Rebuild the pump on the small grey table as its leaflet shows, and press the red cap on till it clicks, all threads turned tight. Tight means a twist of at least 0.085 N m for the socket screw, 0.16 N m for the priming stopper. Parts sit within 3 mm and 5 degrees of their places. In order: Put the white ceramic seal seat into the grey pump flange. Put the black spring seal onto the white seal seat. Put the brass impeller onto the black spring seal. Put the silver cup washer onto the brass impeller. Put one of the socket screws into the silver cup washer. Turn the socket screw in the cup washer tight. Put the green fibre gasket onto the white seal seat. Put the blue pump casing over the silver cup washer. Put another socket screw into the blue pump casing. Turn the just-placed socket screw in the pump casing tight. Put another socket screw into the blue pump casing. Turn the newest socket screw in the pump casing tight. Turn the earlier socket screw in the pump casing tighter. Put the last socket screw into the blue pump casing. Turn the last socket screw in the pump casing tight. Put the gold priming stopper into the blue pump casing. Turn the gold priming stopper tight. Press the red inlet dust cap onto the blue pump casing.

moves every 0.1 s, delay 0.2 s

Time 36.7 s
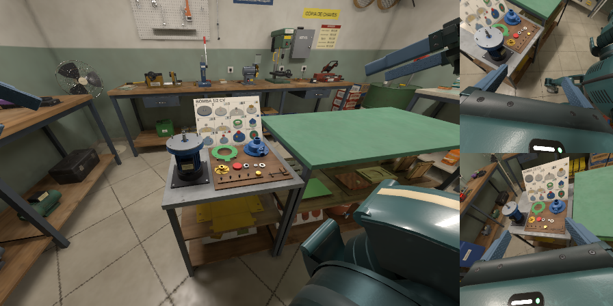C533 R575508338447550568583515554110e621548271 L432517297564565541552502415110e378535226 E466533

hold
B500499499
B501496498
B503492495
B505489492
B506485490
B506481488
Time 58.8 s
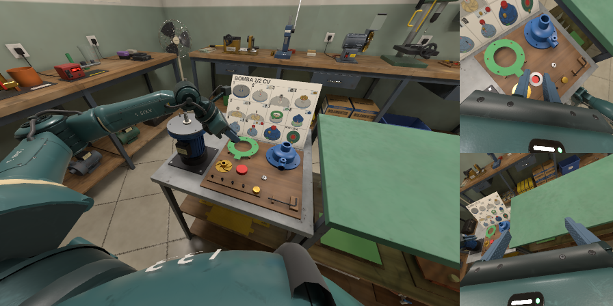C542 R635504231525550583592515463110e607544155 L504579358561576521532500405025e404550316 E520542

L456468521500487500500
L455472521500488500500
L452478522500489500500
L452484522500490500500
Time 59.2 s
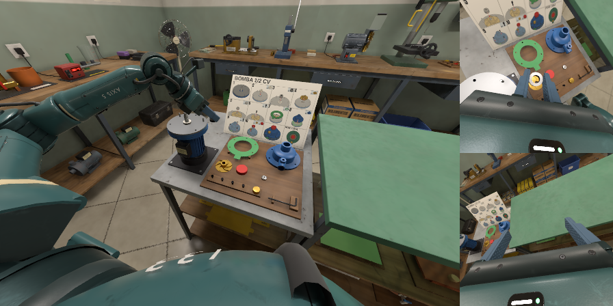C542 R635504231525550583592515463110e606544155 L485564367556576532550500413025e395544309 E520542

L459494519500492500500
L466503516500494500500
L477508511500496500500
L487508506
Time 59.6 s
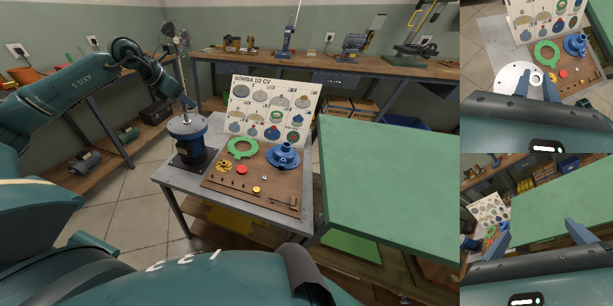C542 R635504231525550583592515463110e607544155 L466559376552576540561500421025e389541303 E520542

L495505502
hold
hold
hold
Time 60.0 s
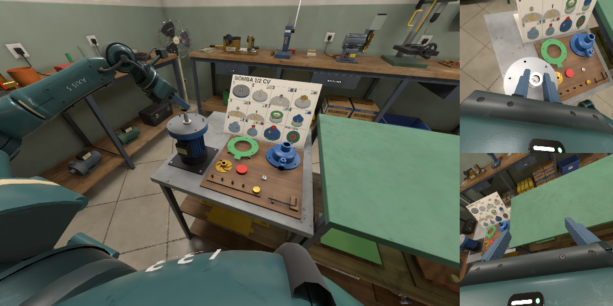C542 R635504231525550583592515463110e607544155 L461561378551576541563500423025e387542300 E520542

L500501500
L500502500
L500503500
L500504500
L500506500
L500506500
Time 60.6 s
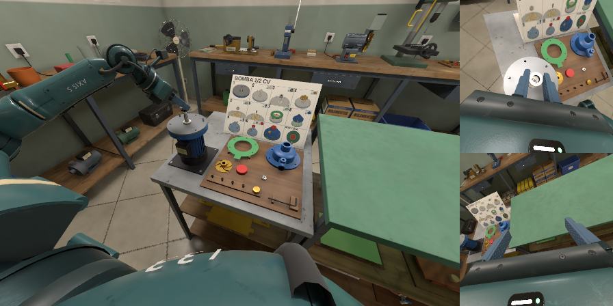C542 R635504231525550583592515463110e607544155 L461562378551576541563500422025e387542300 E520542

L500505500
L500505500
L500506500
L500506500
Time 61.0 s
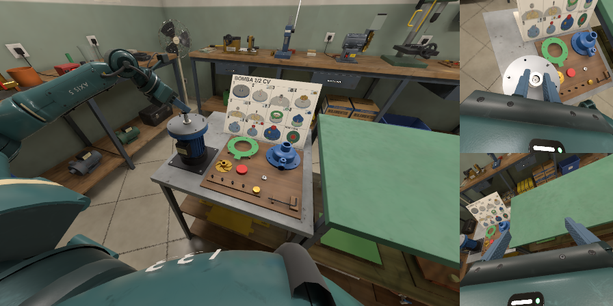C542 R635504231525550583592515463110e607544155 L461564378551576541563500422025e386542300 E520542

L500505500
L500505500
L500505500
L500500500
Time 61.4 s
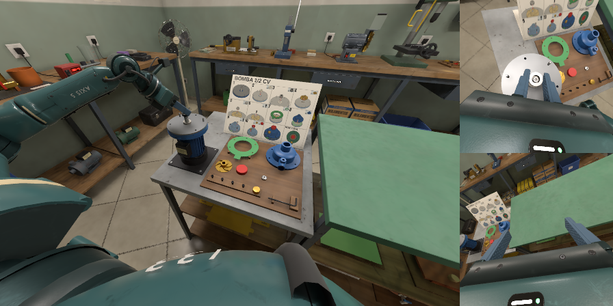C542 R635504231525550583592515463110e607544155 L461567378551576541563500422025e386543299 E520542

hold
hold
hold
hold
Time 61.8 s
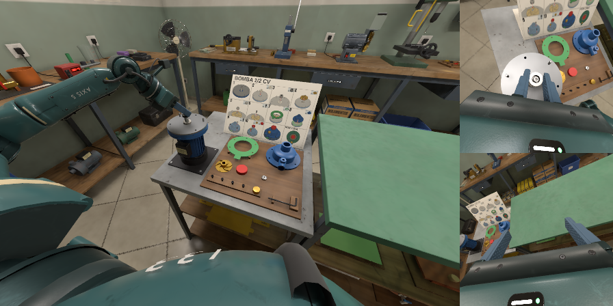C542 R635504231525550583592515463110e607544155 L461568378551576541563500422025e386543299 E520542

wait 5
L499500499
hold
L501501500
hold
L501500501
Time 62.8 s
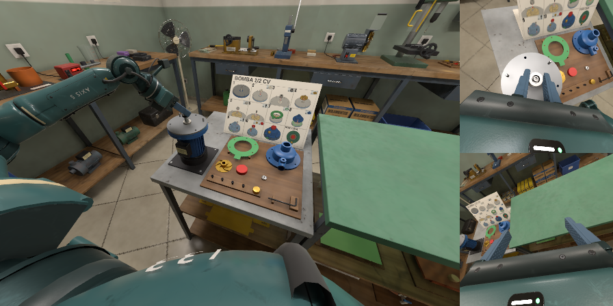C542 R635504231525550583592515463110e607544155 L461568378551576541563500422025e386543299 E520542

L500500501
hold
L499500501
hold
L499500500
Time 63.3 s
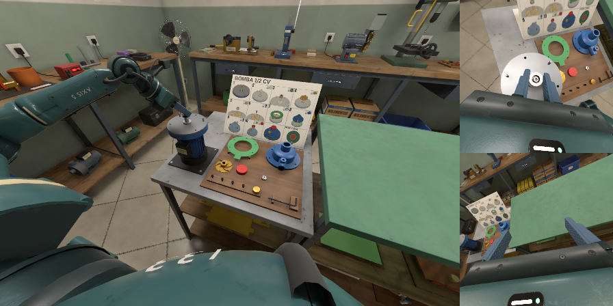C542 R635504231525550583592515463110e607544155 L461568378551576541563500422025e386543299 E520542

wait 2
L500501500
hold
L500502500
L500503500
L500504500
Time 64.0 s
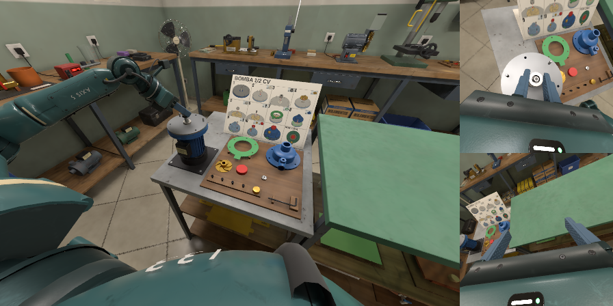C542 R635504231525550583592515463110e607544155 L461568378551576541563500422025e386543299 E520542

L500503500
L500503500
L500503500
L500503500
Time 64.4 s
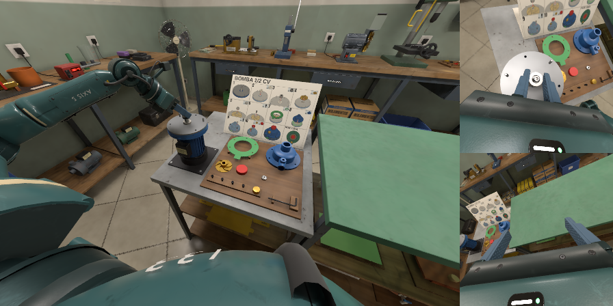C542 R635504231525550583592515463110e607544155 L461569378551576541563500422025e386543299 E520542

L500502500
L500502500
L500503500
L500503500
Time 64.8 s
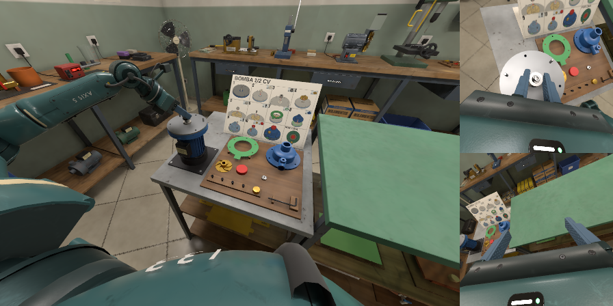C542 R635504231525550583592515463110e607544155 L461571378551576541563500422025e386543298 E520542

L500503500
L500503500
L500503500
L500503500
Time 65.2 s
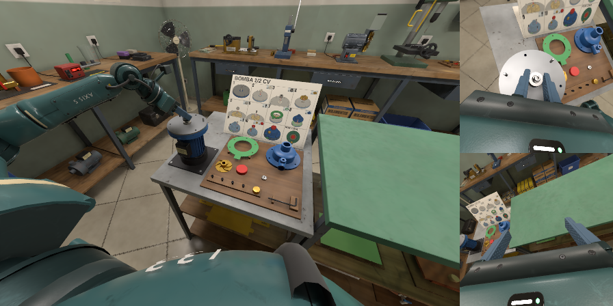C542 R635504231525550583592515463110e607544155 L461572378551576541563500422025e385543298 E520542

L500503500
L500503500
L500503500
L500503500
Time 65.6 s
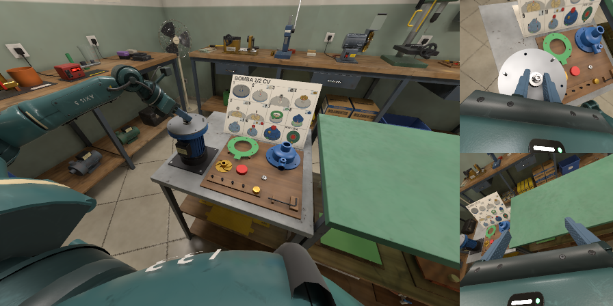C542 R635504231525550583592515463110e607544155 L461573378551576541563500422025e385544298 E520542

hold
L500504500
hold
L500500500500500500500
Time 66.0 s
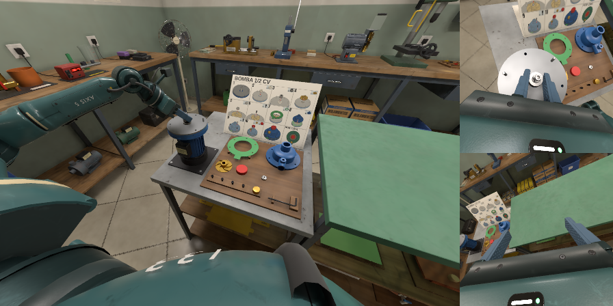C542 R635504231525550583592515463110e606544155 L461573378551576541563500422025e385544298 E520542

hold
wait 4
L500500500499500500515
hold
L500500500500500501500
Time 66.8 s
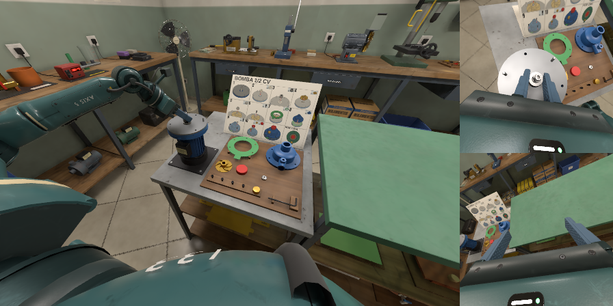C542 R635504231525550583592515463110e607544155 L461573378551576541563499422029e385544298 E520542

hold
hold
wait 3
L499491498
L500481495
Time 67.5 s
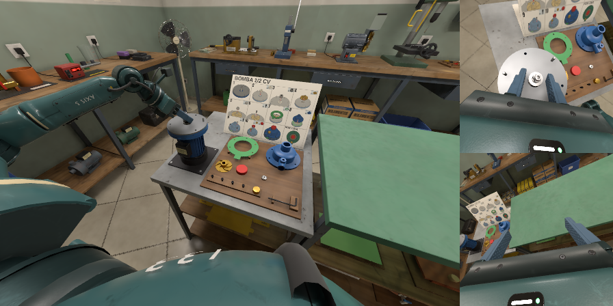C542 R635504231525550583592515463110e607544155 L461573378550576541563500422040e385544298 E520542

L507475489501498499500
L517476484501497498500
L530490479501496498500
L541507477502495498500
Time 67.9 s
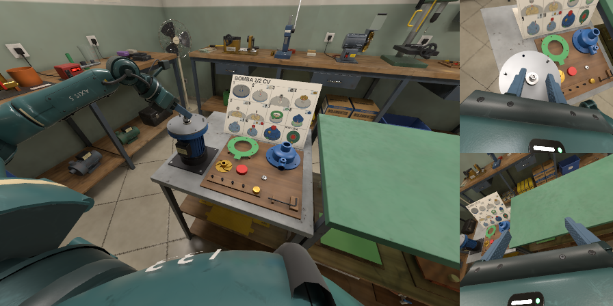C542 R635504231525550583592515463110e607544155 L462566376550576542564500423040e385542298 E520542

L543523479502494498500
L541534482502494497500
L535542485503494497500
L529547488503494497500
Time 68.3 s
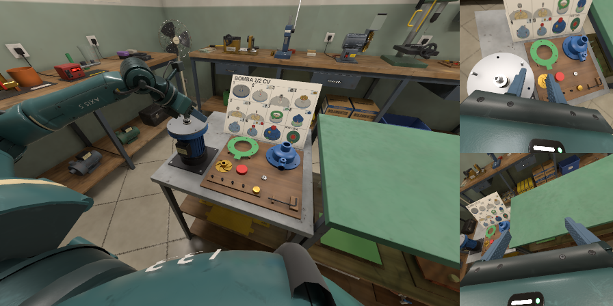C542 R634504231525550583592515463110e606544155 L480570365549573549571500429040e389546303 E520542

L523551491503494498500
L516551494502495498500e512521506
L510544496502496498500
L504535498
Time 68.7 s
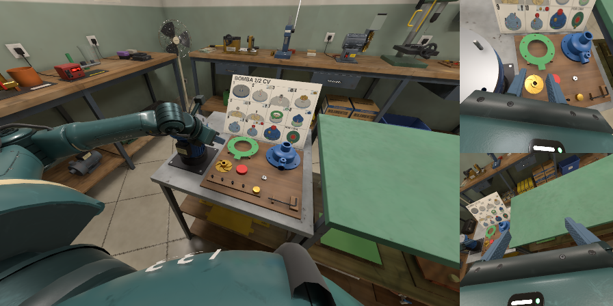C542 R635504231525550583592515463110e606544155 L492591360547569556577500436040e395555306 E520542

L501524499501499500500
L500513501
L500505500
hold
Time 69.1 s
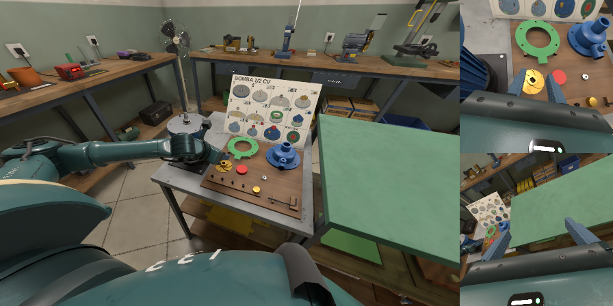C542 R635504231525550583592515463110e607544155 L494604360546567558579500438040e396560306 E520542

L500500500
hold
L500501501
L501507503
L503514505
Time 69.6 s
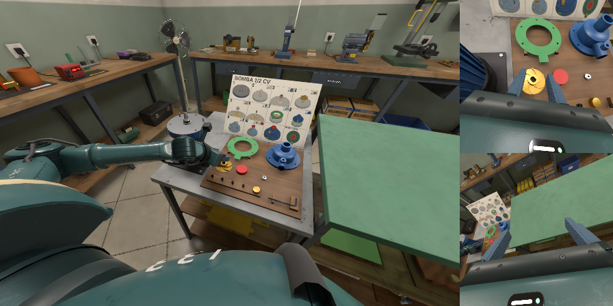C542 R634504231525550583592515463110e606544155 L494605360546567558579500438040e396561306 E520542

L503519505
L502520503499499499500
L501517501
L500512501500500500500
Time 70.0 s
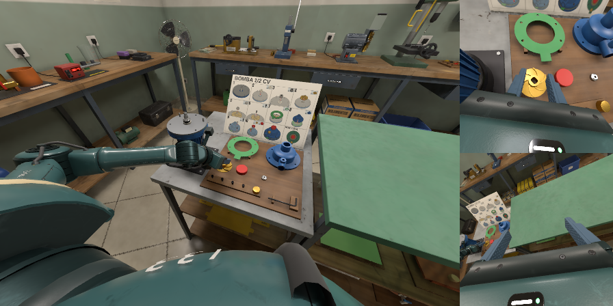C542 R635504231525550583592515463110e606544155 L495613362546567558579499439040e399564307 E520542

L500507500
L500502500500500500460
hold
hold
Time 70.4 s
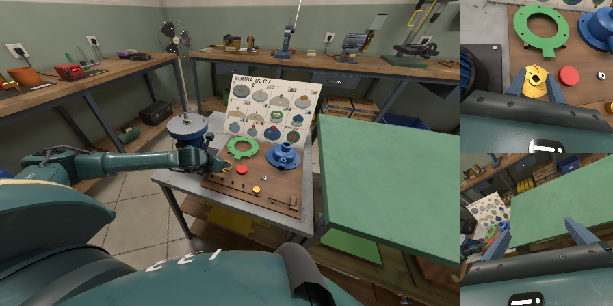C542 R635504231525550583592515463110e607544155 L495617362546567558579499439035e399566306 E520542

hold
hold
hold
L499492497
L497483494
